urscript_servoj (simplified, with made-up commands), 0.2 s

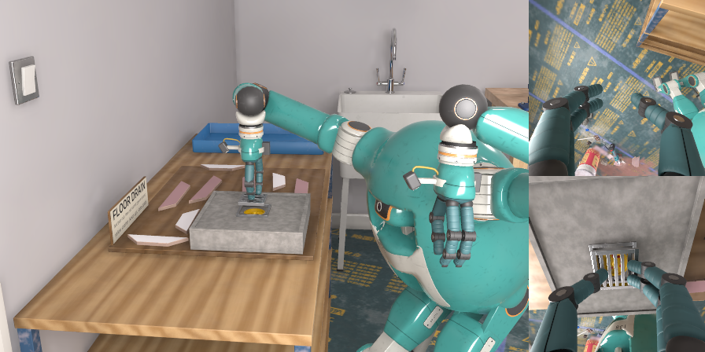R joints 126 88 -68 124 -65 99 13, 405 -236 113, -1 -1 -100, -59 -81 1, 26, tips 0 -21 146, 12 22 147, -12 22 147. L joints 127 115 -60 119 -66 111 -74, 368 399 199, 13 8 -99, -38 -92 -12, 39, tips 0 29 145, 12 -28 147, -12 -28 147. Torso joints 345. Base. Camera 1040 1063 628, -44 -85 -31, -89 46 -2
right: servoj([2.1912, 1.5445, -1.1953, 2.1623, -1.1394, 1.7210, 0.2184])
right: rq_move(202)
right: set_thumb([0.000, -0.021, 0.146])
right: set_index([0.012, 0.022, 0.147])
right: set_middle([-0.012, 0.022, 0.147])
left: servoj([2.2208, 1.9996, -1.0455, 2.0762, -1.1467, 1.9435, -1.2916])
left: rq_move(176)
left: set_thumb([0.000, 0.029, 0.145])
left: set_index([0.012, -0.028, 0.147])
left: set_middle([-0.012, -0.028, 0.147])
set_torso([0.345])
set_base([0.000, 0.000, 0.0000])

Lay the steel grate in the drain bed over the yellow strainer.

right: servoj([2.2176, 1.5524, -1.2381, 2.1692, -1.1428, 1.6987, 0.2122])
right: rq_move(232)
right: set_thumb([0.000, -0.005, 0.140])
right: set_index([0.012, 0.009, 0.143])
right: set_middle([-0.012, 0.009, 0.143])
left: servoj([2.2226, 1.9984, -1.0433, 2.0744, -1.1460, 1.9467, -1.2909])
left: set_thumb([0.000, 0.029, 0.146])
left: set_index([0.012, -0.027, 0.146])
set_torso([0.344])
set_base([0.000, 0.000, 0.0003])
